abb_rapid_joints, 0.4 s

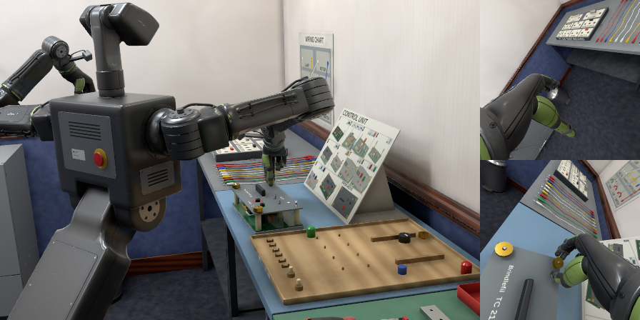R joints 103 34 -119 98 74 -36 38, 537 -86 81, 0 -2 -100, 80 60 -1, 33, tips 15 23 124, 24 71 125, 7 71 125, -10 40 66, -21 39 59. L joints 108 104 -64 117 86 -99 29, 300 501 321, -1 0 -100, -94 -35 1, 96, tips 15 12 123, 21 -106 124, 4 -106 125, -13 -107 122, -28 -104 102. Torso joints 358. Base. Camera -821 -1066 579, 75 61 -25, 62 -78 -5
T_ROB_R: MoveAbsJ [102.7,34.4,-118.5,98.3,74.1,-36.1,38.1], vmax, fine, tool0;
T_ROB_R: g_MoveTo 32.9;
T_ROB_R: Set_thumb [15.2,23.0,124.0];
T_ROB_R: Set_index [24.0,71.0,124.9];
T_ROB_R: Set_middle [6.6,70.6,125.0];
T_ROB_R: Set_ring [-9.8,40.1,66.3];
T_ROB_R: Set_little [-21.5,39.0,59.4];
T_ROB_L: MoveAbsJ [107.8,104.0,-64.5,117.1,86.0,-98.8,29.4], vmax, fine, tool0;
T_ROB_L: g_MoveTo 96.0;
T_ROB_L: Set_thumb [15.1,12.0,123.1];
T_ROB_L: Set_index [21.1,-105.7,124.2];
T_ROB_L: Set_middle [4.0,-106.2,125.3];
T_ROB_L: Set_ring [-12.5,-106.9,121.5];
T_ROB_L: Set_little [-28.1,-104.4,102.2];
Set_torso [357.9];
Set_base [0.0,0.0,0.0];

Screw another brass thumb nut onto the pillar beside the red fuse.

T_ROB_R: MoveAbsJ [92.0,36.4,-103.5,87.2,104.0,-42.8,-20.1], vmax, fine, tool0;
T_ROB_R: g_MoveTo 32.8;
T_ROB_R: Set_thumb [15.2,22.5,124.1];
T_ROB_R: Set_middle [6.6,70.7,125.0];
T_ROB_R: Set_ring [-10.0,40.2,65.5];
T_ROB_R: Set_little [-21.4,39.1,59.3];
T_ROB_L: MoveAbsJ [108.0,103.9,-64.4,117.1,86.0,-99.0,29.4], vmax, fine, tool0;
Set_base [0.1,0.0,0.0];
